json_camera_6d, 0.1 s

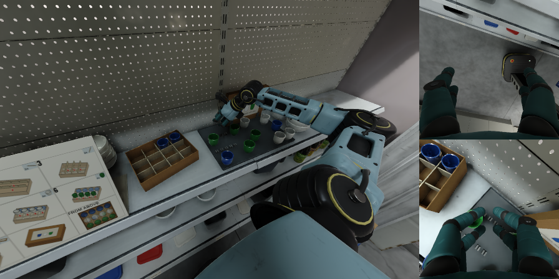R 44 -94 671, -45 32 83, 42 -75 52, 12, tips 18 -14 131, 19 14 131, -19 14 131, -19 -14 131. L -521 415 169, 0 73 69, 74 -46 49, 112, tips 19 66 131, 19 -66 131, -19 -66 131, -19 66 131. Base. Head -42 43. Camera 543, 0 -73 -69
{"right": {"position": [0.044, -0.094, 0.671], "rotation": [-0.785, -0.585, -0.203, 0.422, -0.745, 0.516], "gripper": 0.012, "thumb": [0.018, -0.014, 0.131], "index": [0.019, 0.014, 0.131], "middle": [-0.019, 0.014, 0.131], "ring": [-0.019, -0.014, 0.131]}, "left": {"position": [-0.521, 0.415, 0.169], "rotation": [-0.669, -0.509, 0.541, 0.743, -0.460, 0.486], "gripper": 0.112, "thumb": [0.019, 0.066, 0.131], "index": [0.019, -0.066, 0.131], "middle": [-0.019, -0.066, 0.131], "ring": [-0.019, 0.066, 0.131]}, "base": [0.000, 0.000, 0.000], "head": [-0.733, 0.756]}

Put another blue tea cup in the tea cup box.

{"right": {"position": [0.118, -0.106, 0.687], "rotation": [-0.763, -0.627, -0.159, 0.490, -0.721, 0.491], "gripper": 0.012, "thumb": [0.018, -0.014, 0.131], "index": [0.019, 0.014, 0.131], "middle": [-0.019, 0.014, 0.130], "ring": [-0.019, -0.014, 0.131]}, "left": {"position": [-0.521, 0.415, 0.169], "rotation": [-0.669, -0.510, 0.541, 0.743, -0.459, 0.487], "gripper": 0.112, "thumb": [0.019, 0.066, 0.131], "index": [0.019, -0.066, 0.131], "middle": [-0.019, -0.066, 0.131], "ring": [-0.019, 0.066, 0.131]}, "base": [0.000, 0.000, 0.000], "head": [-0.733, 0.756]}
